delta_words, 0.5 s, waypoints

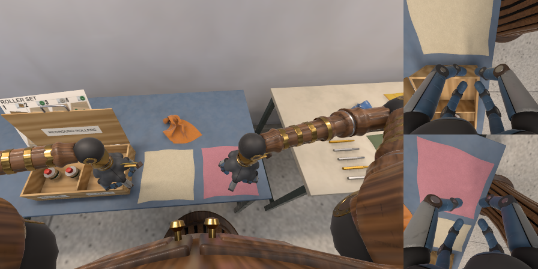R 150 756 244, -1 100 0, -44 0 -90, 60, tips 0 -40 179, 40 0 179, 0 40 179, -40 0 179. L -342 765 234, 0 100 0, 75 0 -66, 33, tips 0 27 179, 27 0 179, 0 -26 178, -27 0 179. Base. Camera 923, 0 86 52, 100 0 0

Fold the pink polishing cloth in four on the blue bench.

R left 1 tipaway 0 open 1t500500500i499500500m500500500r500500500 L left 1 tipaway 0 open 1t500500500i500500500m500499499r500500500 B495477500
